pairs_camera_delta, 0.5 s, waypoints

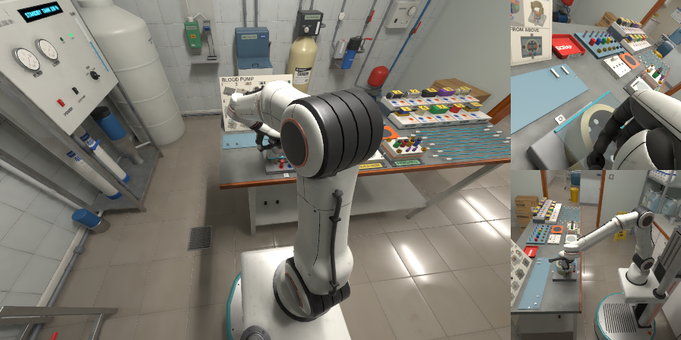R 69 -104 822, 1 64 77, 91 -32 25, 6, tips 21 46 154, 25 84 156, 9 65 89, -15 61 79, -31 59 72. Base. Camera 671, 0 -64 -77

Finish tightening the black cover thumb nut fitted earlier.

position x=+0 y=-2 z=-2 rotation rx=-0.2 ry=+0.0 rz=+0.1 grip=-6 thumb thumb_x=+0 thumb_y=-1 thumb_z=+0 index index_x=+1 index_y=+0 index_z=+0 middle middle_x=+0 middle_y=+0 middle_z=+0 ring ring_x=+0 ring_y=+0 ring_z=+0 little little_x=+1 little_y=+0 little_z=+0 | base forward=+0 left=+0 turn_left=+0.0
